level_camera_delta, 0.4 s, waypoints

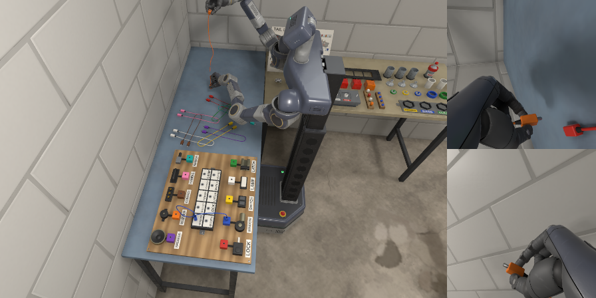R -71 711 1452, -31 30 -90, -92 -34 21, 3, tips 16 33 124, 16 58 125, 6 45 63, -10 43 56, -22 42 51. L -84 1218 1478, -73 67 12, -16 0 -99, 2, tips 15 -34 124, 16 -57 125, 6 -44 67, -9 -40 58, -21 -40 53. Base. Camera 1289, 0 79 61, 100 0 0

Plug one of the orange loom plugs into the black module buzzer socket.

R497505501501499501497t500507498i501492498m500500500r500500500l501499501 L500496499502500498498t502482494i503517493m500500496r499498498l500499498 B500500500
